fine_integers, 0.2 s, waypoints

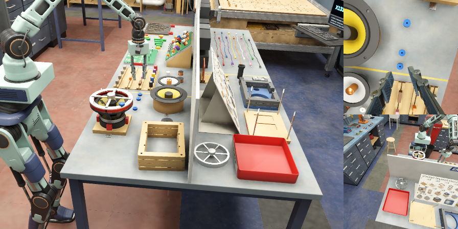R 502 274 129, 1 1 -100, -92 -39 -1, 40. Base. Camera 739 -1230 831, -3 85 -53, 100 6 4
50229,27431,12932,-26108,17207,-4,3960,0,0,0

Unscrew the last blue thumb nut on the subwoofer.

49700,19362,19906,-21180,23123,65,3961,-91,23,-5
